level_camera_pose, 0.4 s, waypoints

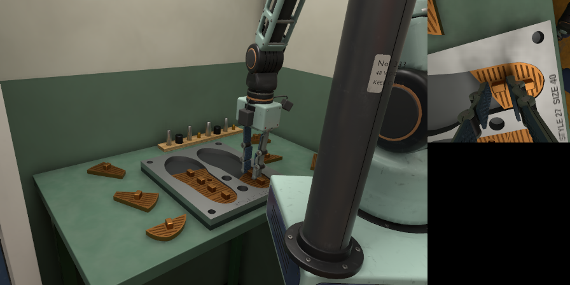R 121 384 743, 0 100 0, 62 0 -78, 28. Base. Camera 1284, 2 39 92, 100 -5 0
R530596436500600500562500422028 B500500500

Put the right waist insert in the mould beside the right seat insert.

R530591437500600500560500420028
